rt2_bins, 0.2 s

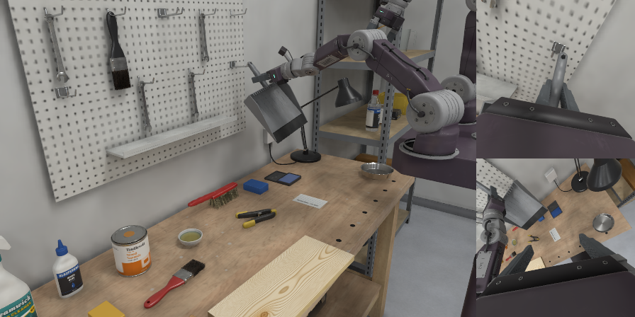R 371 -190 598, 39 17 -91, -29 -91 -30, 110. L 761 12 493, 96 -4 -26, 0 -99 15, 22. Camera -129 1231 710, 60 -72 -35, -78 -63 -3

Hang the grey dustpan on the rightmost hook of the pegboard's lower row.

0 127 128 128 128 128 128 0 131 128 127 129 114 129 255
